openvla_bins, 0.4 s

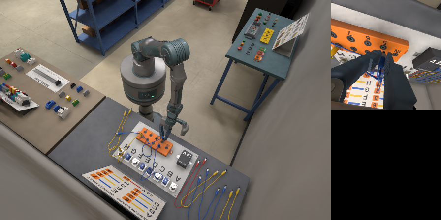R -4 191 1272, -26 84 48, 86 43 -29, 12. Base. Camera 1254, 5 -55 -84

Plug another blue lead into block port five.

127 129 127 128 128 128 1 128 128 128
